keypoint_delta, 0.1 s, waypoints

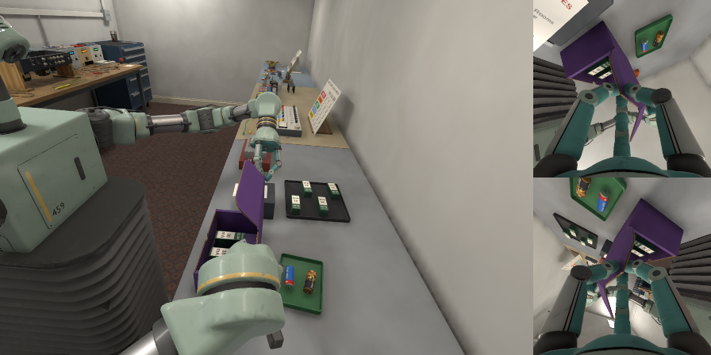R 2 389 315, 5 68 73, -100 0 6, 4, tips 0 -13 147, 8 4 147, -7 4 147. L 18 389 630, -2 68 -73, 100 0 -3, 1, tips 0 11 147, 7 -4 147, -6 -4 147. Base. Camera 576, 4 53 85, 100 -7 0

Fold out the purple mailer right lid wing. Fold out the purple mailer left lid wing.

R501500500493500500502500499t500509496i488493493m510494493 L501500500493500500502500500t500486492i483510487m518511487 B500500500
